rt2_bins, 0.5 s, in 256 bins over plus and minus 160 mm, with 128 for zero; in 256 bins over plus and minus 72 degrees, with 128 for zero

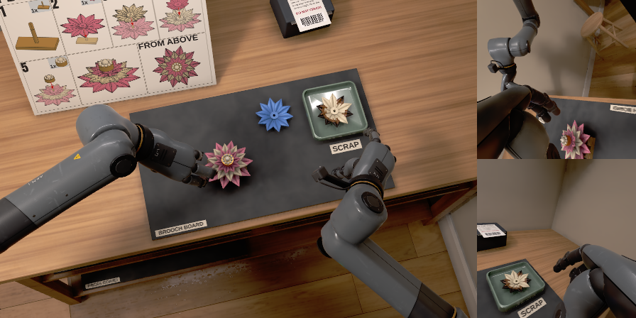R 510 -301 143, 43 11 -90, 60 -78 19, 58, tips 16 -4 124, 28 97 125, 6 44 75, -13 40 66. L 512 39 174, 29 -19 -94, 51 86 -1, 75, tips 17 0 124, 28 -92 125, 6 -92 125, -13 -40 67. Camera 128 -9 1280, 33 -5 -94, -12 -99 1

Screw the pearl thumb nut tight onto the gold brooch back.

0 128 128 128 128 128 128 102 128 128 128 128 128 128 128 128 128 128 128 128 121 142 136 123 123 135 55 128 128 128 128 128 128 128 128 128 128 128 128
